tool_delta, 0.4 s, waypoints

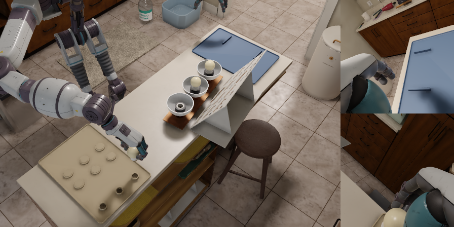R -149 1119 717, 0 100 1, 88 1 -47, 42, tips 21 26 153, 34 88 154, 9 89 154. L 223 1072 1639, 0 100 0, -99 0 14, 119, tips 22 22 148, 30 -138 149, 6 -138 150. Camera 1267, 0 78 63, 100 0 0

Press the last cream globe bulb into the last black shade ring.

R605511481500501500485t501529493i498486497m500485495 L500500500t500500500
